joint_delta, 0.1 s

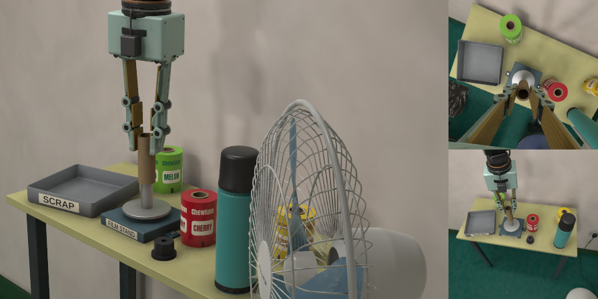R joints -33 60 85 0 36 -162, 780 492 178, 0 1 -100, 25 -97 -1, 33. Torso joints 225. Camera -95 -478 590, 71 63 -31, 67 -74 3

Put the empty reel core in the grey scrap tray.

R500472498500535500499
